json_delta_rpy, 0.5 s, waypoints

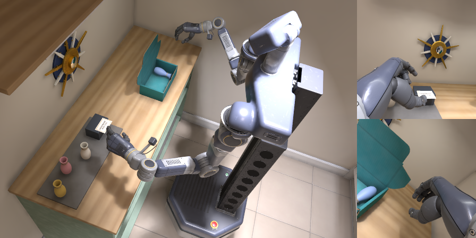R 473 -473 176, 41 9 -91, 89 18 42, 24, tips 15 27 124, 21 66 125, 4 66 126, -12 67 122, -28 69 109. L 524 248 180, 48 -73 -49, -84 -22 -50, 36, tips 15 -12 124, 15 -81 125, 7 -44 74, -10 -40 66, -22 -39 59. Base. Camera 192 903 1234, 8 -62 -78, -94 -31 14

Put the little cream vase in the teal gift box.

{"right": {"position": {"x": 0.1, "y": 0.3, "z": 0.1}, "thumb": {"thumb_x": 0.1, "thumb_y": -0.3, "thumb_z": 0.1}, "index": {"index_x": 0.0, "index_y": 0.2, "index_z": 0.0}, "middle": {"middle_x": 0.0, "middle_y": 0.1, "middle_z": 0.2}, "ring": {"ring_x": 0.0, "ring_y": -0.1, "ring_z": 0.0}, "little": {"little_x": 0.1, "little_y": 0.2, "little_z": -0.3}}, "left": {"position": {"x": 44.8, "y": 117.0, "z": -8.4}, "rotation": {"roll": -14.9, "pitch": 11.7, "yaw": 15.4}, "thumb": {"thumb_x": 0.1, "thumb_y": 0.4, "thumb_z": -0.1}, "index": {"index_x": 0.0, "index_y": -0.2, "index_z": 0.0}, "middle": {"middle_x": 0.0, "middle_y": 0.0, "middle_z": 0.1}, "ring": {"ring_x": 0.0, "ring_y": 0.0, "ring_z": -0.3}, "little": {"little_x": 0.5, "little_y": -0.2, "little_z": -0.4}}}
